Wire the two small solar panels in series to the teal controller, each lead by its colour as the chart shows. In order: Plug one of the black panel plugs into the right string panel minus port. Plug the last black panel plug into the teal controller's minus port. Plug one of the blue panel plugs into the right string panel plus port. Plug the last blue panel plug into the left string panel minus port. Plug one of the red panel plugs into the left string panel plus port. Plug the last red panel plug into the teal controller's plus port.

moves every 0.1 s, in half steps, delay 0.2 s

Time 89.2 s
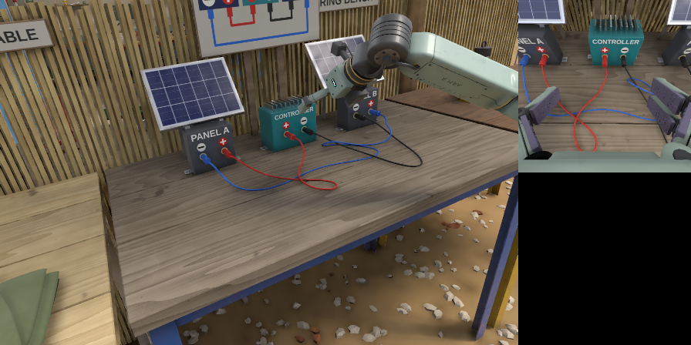C528 R535563446466561571590500543120e635566393

hold
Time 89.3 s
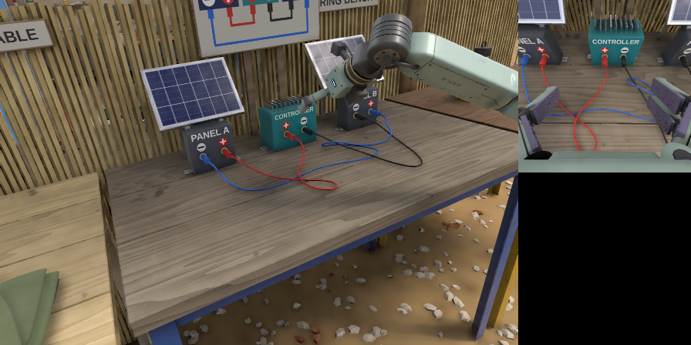C528 R535563446466561571590500543120e635566393

done
